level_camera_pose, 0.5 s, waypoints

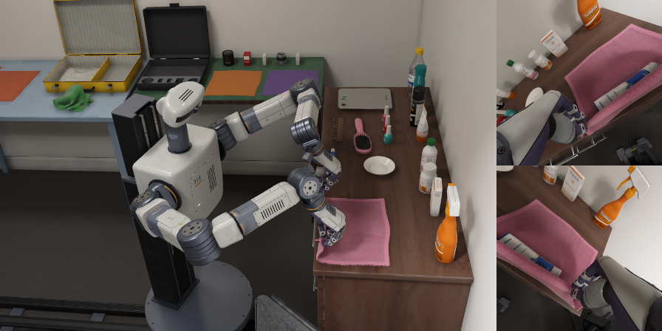R 136 1169 1200, -21 98 3, 97 21 -10, 0, tips 16 39 125, 22 52 126, 4 51 125, -13 47 122, -27 49 109. L 155 1177 1439, -21 98 3, -97 -21 11, 0, tips 16 -39 124, 22 -53 126, 3 -50 125, -13 -47 121, -28 -49 109. Base. Camera 1240, -5 60 80, 100 8 0
R534792550479598503597521490000t500500500i500500500m500500500r500500500l500500500 L539794610479598503403479511000t500500500i500500500m500500500r500500500l500500500 B500500500

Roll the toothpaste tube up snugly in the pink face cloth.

R544801549472596503595528490000t505543474i497473486m501488494 L547801609472596504405472510000t506458475i496527486m502509494
